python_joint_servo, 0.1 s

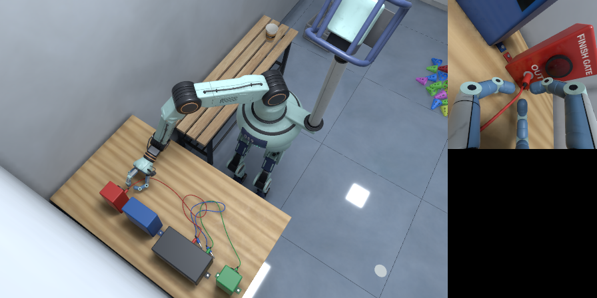R joints 39 69 88 -45 -58 77, 614 -339 46, 94 -1 -35, 16 -87 46, 27, tips 0 -22 133, 19 11 133, -19 11 133. Torso joints 309. Base. Camera 861 333 1551, -39 -25 -89, -57 82 2
arm.servo_j([0.682, 1.203, 1.541, -0.787, -1.005, 1.341])
arm.gripper.move(0.027)
arm.move_thumb(0.000, -0.022, 0.133)
arm.move_index(0.019, 0.011, 0.133)
arm.move_middle(-0.019, 0.011, 0.133)
torso.move(0.309)
base.move(0.000, 0.000, 0.000)

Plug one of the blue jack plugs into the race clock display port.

arm.servo_j([0.673, 1.147, 1.635, -0.721, -1.003, 1.307])
arm.gripper.move(0.028)
arm.move_thumb(0.000, -0.021, 0.133)
arm.move_index(0.018, 0.011, 0.133)
arm.move_middle(-0.018, 0.011, 0.133)
base.move(0.000, 0.000, 0.001)
